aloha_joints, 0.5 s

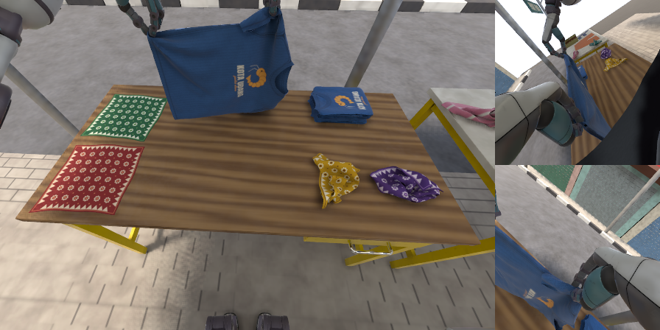R joints 133 34 -96 90 78 -69 49, 851 -69 1211, 0 0 -100, 98 17 0, 0, tips 22 51 151, 30 70 154, 6 65 152. L joints 103 38 -47 62 96 -98 -57, 855 295 1156, 1 1 -100, -14 99 1, 0, tips 22 -52 150, 30 -70 154, 7 -66 152. Torso joints 461. Base. Head 0 56. Camera 198 0 1407, 56 0 -83, 0 -100 0
[1.797, 0.655, -0.817, 1.086, 1.676, -1.705, -1.002, 0.00, 0.022, -0.052, 0.150, 0.030, -0.070, 0.154, 0.007, -0.066, 0.152, 2.323, 0.599, -1.668, 1.568, 1.353, -1.210, 0.860, 0.00, 0.022, 0.051, 0.151, 0.030, 0.070, 0.154, 0.006, 0.065, 0.152, 0.461, 0.000, 0.000, 0.000, -0.001, 0.977]

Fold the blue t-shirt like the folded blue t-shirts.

[1.679, 0.757, -0.809, 1.288, 1.716, -1.636, -0.943, 0.00, 0.024, -0.069, 0.143, 0.030, -0.055, 0.148, 0.007, -0.063, 0.150, 2.297, 0.663, -1.696, 1.722, 1.311, -1.177, 0.921, 0.00, 0.025, 0.072, 0.142, 0.029, 0.053, 0.147, 0.006, 0.062, 0.150, 0.460, 0.000, 0.000, 0.000, -0.001, 0.977]
